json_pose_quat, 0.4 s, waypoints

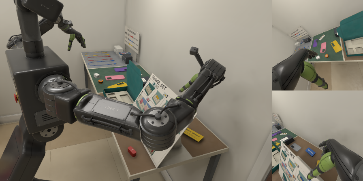R 573 -302 315, -5 62 -79, 100 9 1, 72, tips 15 -12 123, 15 105 124, 6 44 74, -10 40 66, -22 38 60. L 335 450 330, 0 0 -100, -97 -26 0, 96, tips 15 12 123, 21 -106 124, 4 -106 125, -13 -107 122, -28 -104 102. Base. Camera -80 -765 680, 54 70 -47, 81 -58 6
{"right": {"position": [0.573, -0.302, 0.315], "rotation": [0.238, -0.638, -0.698, -0.225], "gripper": 0.072, "thumb": [0.015, -0.012, 0.123], "index": [0.015, 0.105, 0.124], "middle": [0.006, 0.044, 0.074], "ring": [-0.010, 0.040, 0.066], "little": [-0.022, 0.038, 0.060]}, "left": {"position": [0.335, 0.450, 0.330], "rotation": [0.001, -0.794, 0.608, 0.000], "gripper": 0.096, "thumb": [0.015, 0.012, 0.123], "index": [0.021, -0.106, 0.124], "middle": [0.004, -0.106, 0.125], "ring": [-0.013, -0.107, 0.122], "little": [-0.028, -0.104, 0.102]}, "base": [0.000, 0.000, 0.000]}

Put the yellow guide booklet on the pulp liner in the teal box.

{"right": {"position": [0.573, -0.302, 0.316], "rotation": [0.237, -0.638, -0.698, -0.225], "index": [0.015, 0.106, 0.124], "middle": [0.006, 0.043, 0.074], "ring": [-0.010, 0.040, 0.067], "little": [-0.021, 0.038, 0.060]}, "left": {"position": [0.335, 0.451, 0.330], "rotation": [0.001, -0.794, 0.608, 0.001]}, "base": [0.035, -0.053, 0.058]}
